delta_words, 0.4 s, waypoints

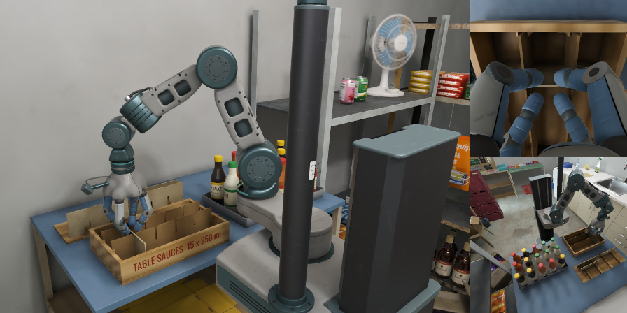R -281 512 930, 1 100 2, 9 -2 100, 26, tips 0 -23 158, 23 0 158, 0 23 158, -23 0 158. Base. Camera 613, 0 32 95, 100 -1 0

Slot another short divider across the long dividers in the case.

R left 19 up 39 away 19 ccw 9 close 9t500505499i493500498m500493498r507500498 B500500500
